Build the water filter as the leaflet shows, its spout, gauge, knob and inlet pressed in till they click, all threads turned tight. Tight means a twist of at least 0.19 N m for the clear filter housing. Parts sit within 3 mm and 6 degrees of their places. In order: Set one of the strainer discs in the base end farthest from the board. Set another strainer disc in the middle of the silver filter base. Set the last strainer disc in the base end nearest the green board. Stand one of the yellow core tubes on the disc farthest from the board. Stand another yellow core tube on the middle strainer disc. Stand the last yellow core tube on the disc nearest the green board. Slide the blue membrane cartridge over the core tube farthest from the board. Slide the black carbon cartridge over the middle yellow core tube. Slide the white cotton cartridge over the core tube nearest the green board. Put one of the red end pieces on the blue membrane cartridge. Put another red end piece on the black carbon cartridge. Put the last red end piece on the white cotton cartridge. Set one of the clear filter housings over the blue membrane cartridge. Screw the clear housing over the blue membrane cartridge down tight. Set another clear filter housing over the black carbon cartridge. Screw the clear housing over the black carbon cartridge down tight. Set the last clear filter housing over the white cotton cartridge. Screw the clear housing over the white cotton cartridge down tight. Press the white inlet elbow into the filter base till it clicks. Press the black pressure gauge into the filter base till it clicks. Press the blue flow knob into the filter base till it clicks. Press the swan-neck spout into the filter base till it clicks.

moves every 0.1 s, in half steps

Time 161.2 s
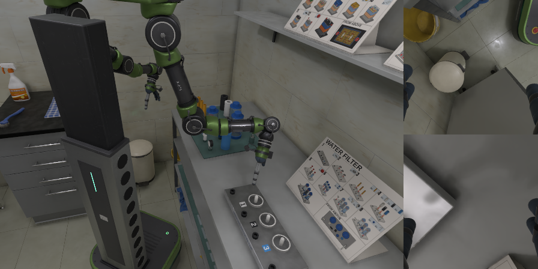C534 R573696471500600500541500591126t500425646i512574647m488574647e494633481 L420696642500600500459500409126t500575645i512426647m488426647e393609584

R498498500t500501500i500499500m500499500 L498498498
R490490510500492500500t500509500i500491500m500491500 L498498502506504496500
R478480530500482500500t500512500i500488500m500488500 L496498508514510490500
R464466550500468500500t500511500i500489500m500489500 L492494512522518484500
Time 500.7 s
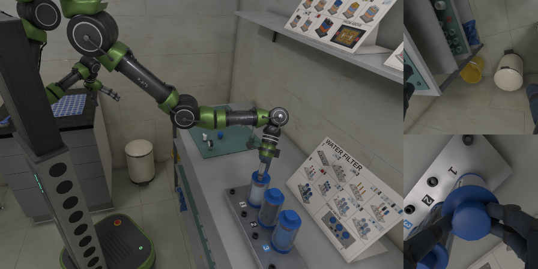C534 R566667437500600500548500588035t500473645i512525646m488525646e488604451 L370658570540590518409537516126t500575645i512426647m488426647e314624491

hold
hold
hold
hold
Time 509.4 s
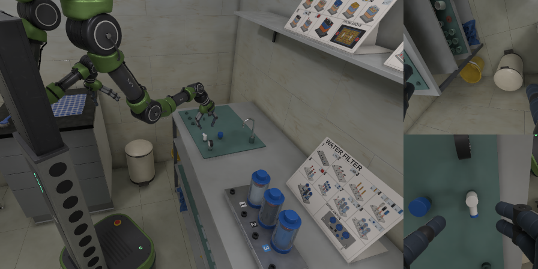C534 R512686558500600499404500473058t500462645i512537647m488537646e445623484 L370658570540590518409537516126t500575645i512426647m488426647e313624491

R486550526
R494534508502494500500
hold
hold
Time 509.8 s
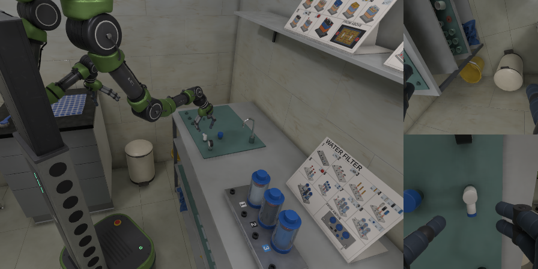C534 R511692561500600500406500467058t500462645i512537647m488537646e445622486 L370658570540590518409537516126t500575645i512426647m488426647e313624491

hold
hold
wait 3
R502498496
hold
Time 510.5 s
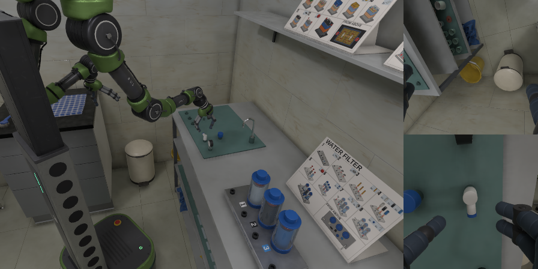C534 R511692561500600500406500467058t500462645i512537647m488537646e445622486 L370658570540590518409537516126t500575645i512426647m488426647e313624491

hold
hold
hold
R498512498t500507500i500492500m500493500
R496524498500502500500t500503500i500498500m500498500
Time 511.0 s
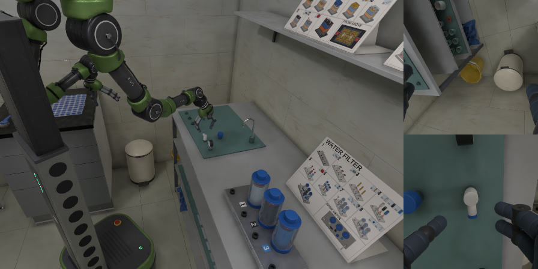C534 R511693561500600500406500467052t500465645i512534647m488534646e445622486 L370658570540590518409537516126t500575645i512426647m488426647e313624491

R496534498t500511498i500492499m500492499
R498538498t500505500i500495500m500495500
R498540498
R498540498t500502502i500497501m500496501
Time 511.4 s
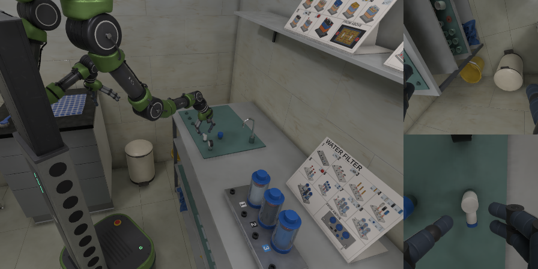C534 R511699561500600499405500468041t500471645i512529646m488529646e446621487 L370658570540590518409537516126t500575645i512426647m488426647e313624491

R498534498502500500500t500507499i500495499m500495499
R498526498t500517495i500487497m500488497
R500516498t500499500i500499500m500499500
Ri500503501
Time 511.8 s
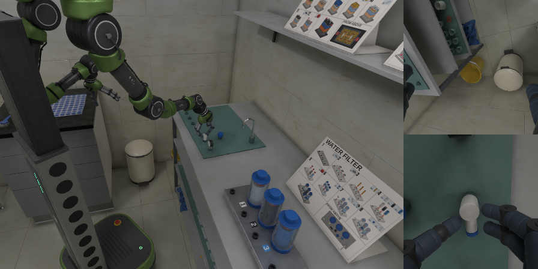C534 R511704561500600500405500468022t500481643i512520645m488521645e447621488 L370658570540590518409537516126t500575645i512426647m488426647e313624491

Rm500505502
R498500498
Rt500499500
hold
Rt500504500i500496500m500496500
Rt500512500i500488500m500488500
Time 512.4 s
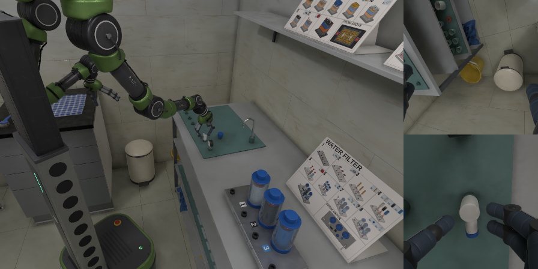C534 R511704561500600500405500468035t500473645i512526647m488525647e447620488 L370658570540590518409537516126t500575645i512426647m488426647e313624491

Ri500488500m500488500
Rt500506500i500495500m500496500
Rt500507498i500494498m500494498
Rt500514494i500488496m500489496
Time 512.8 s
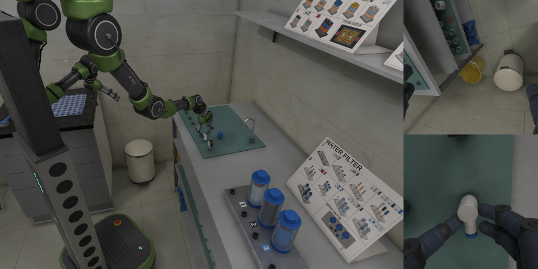C534 R511704561500600500405500468016t500483645i512516647m488516646e447620488 L370658570540590518409537516126t500575645i512426647m488426647e313624491

Rt500515494i500488496m500488496
Rt500512495i500488496
R500494498t500514494i500486495m500489496
R498468496
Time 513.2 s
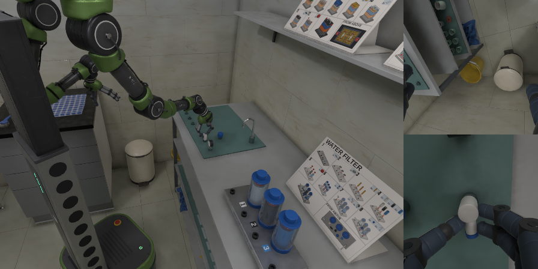C534 R511704561500600500405500468011t500486644i512515646m488513646e447620488 L370658570540590518409537516126t500575645i512426647m488426647e313624491

R494440490t500515494
R478422468500502500500
R460418442
R444426418t500517492i500484493m500487494
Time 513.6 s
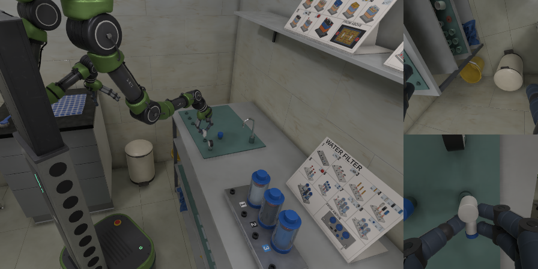C534 R509696559500600500405500468011t500486644i512515646m488513646e442625482 L370658571540590518409537516126t500575645i512426647m488426647e313624491

R434432406500502500500t500519491i500482492m500485494
R430438398498504502500t500521489i500480491m500483492
R430440396
R430442396498504502500m500483493
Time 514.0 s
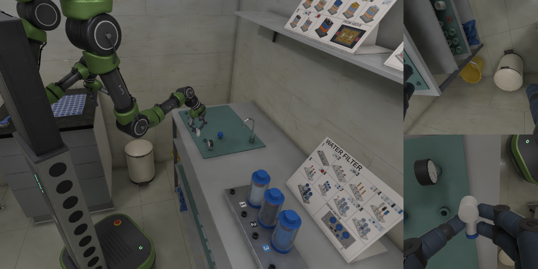C534 R498684542500600500405501470010t500487644i512515646m488513645e432631467 L370658570540590518409537516126t500575645i512426647m488426647e313624491

R430442398t500520490
R434446404
R440450412498502500500
R450460428
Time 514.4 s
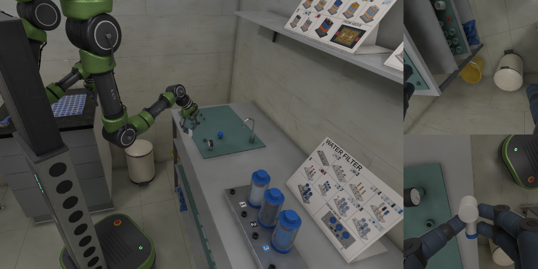C534 R488675528500600500404500471010t500487644i512515646m488513646e422633453 L370658570540590518409537516126t500575645i512426647m488426647e314624491

R462470444498502500500
R476482466
Rt500518491i500482492m500485493
Rt500513494i500485494m500489495
